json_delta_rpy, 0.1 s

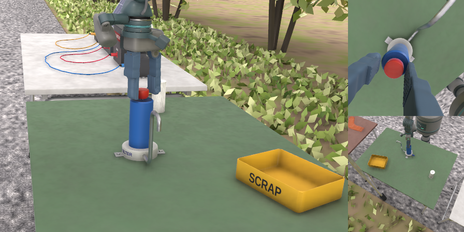R 530 114 959, 0 0 -100, -82 -57 1, 47. Camera 477 -971 1250, 13 94 -30, 99 -12 6

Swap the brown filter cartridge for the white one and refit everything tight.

{"arm": {"position": {"x": -1.3, "y": 4.4, "z": -0.8}, "rotation": {"roll": -0.3, "pitch": -0.1, "yaw": -12.7}}}
